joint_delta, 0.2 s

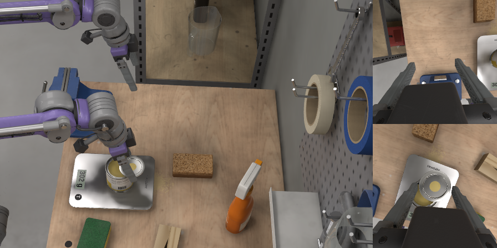R joints -14 24 85 -2 68 0, 578 -26 126, 22 6 -97, 25 -97 0, 68. L joints 6 19 78 2 66 -6, 573 230 179, 26 0 -97, 1 -100 0, 80. Torso joints 270. Camera 671 -820 1396, 3 59 -81, 100 2 5

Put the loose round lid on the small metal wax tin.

R491479513498503509490
